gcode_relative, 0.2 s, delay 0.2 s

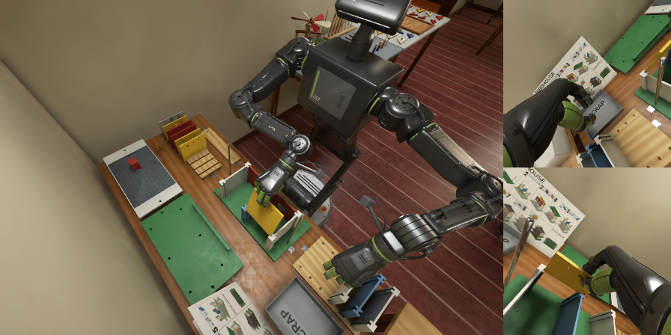R 500 118 239, 30 1 -95, 95 8 30, 1, tips 14 39 124, 23 54 125, 7 55 125, -10 43 56, -22 41 51. L 502 400 290, 0 -1 -100, -97 25 0, 20, tips 15 -29 125, 23 -65 125, 6 -64 125, -10 -40 66, -22 -39 60. Base. Camera 779 336 939, -39 -42 -82, -76 64 4

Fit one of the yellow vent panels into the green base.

T1 G91 G1 X11.1 Y0.7 Z-1.7 A0.2 B4.9 C0.5 S0.0
T1 M100 (thumb) -0.7 -2.1 1.0
T1 M100 (index) 0.2 1.0 1.0
T1 M100 (middle) -0.4 1.4 0.4
T2 G91 G1 X0.0 Y0.0 Z0.0 A0.0 B0.0 C0.0 S20.5
